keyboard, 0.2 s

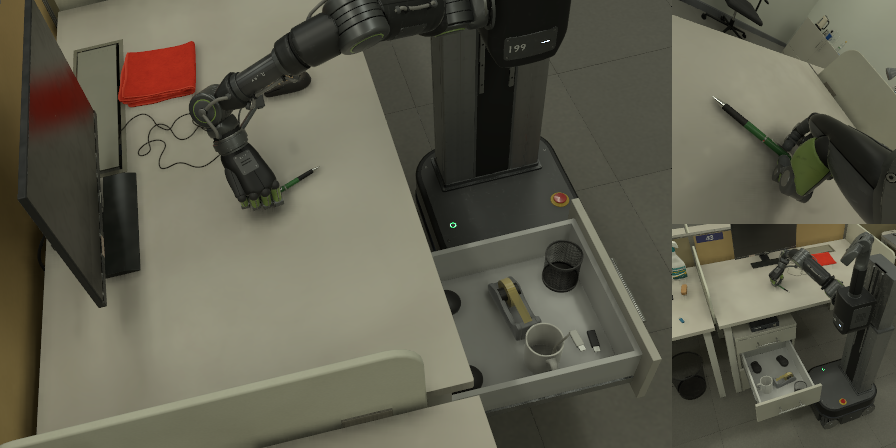R -273 1105 898, -1 100 0, 55 0 -84, 2, tips 18 36 97, 22 58 96, 7 50 63, -12 46 57, -26 44 52. Camera 1542, -10 79 60, 99 13 0

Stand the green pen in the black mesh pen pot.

> d1 r10 x2 ring 0 0 -1 little 0 1 0
